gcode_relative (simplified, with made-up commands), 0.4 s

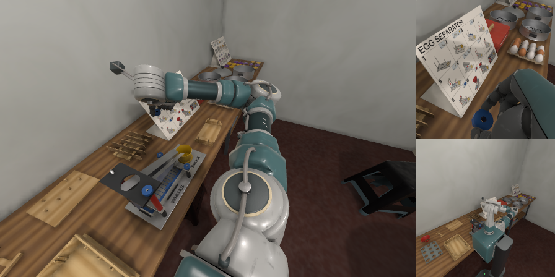R 463 -410 316, 46 3 -89, 11 -99 3, 13, tips 15 27 124, 15 67 125, 6 44 65, -10 43 58, -22 42 52. Base. Head -65 45. Camera 86 -79 626, 30 -64 -71, -91 -42 0

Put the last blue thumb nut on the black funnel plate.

G91 G1 X5.7 Y41.4 Z0.1 A2.6 B1.7 C2.0 S0.0
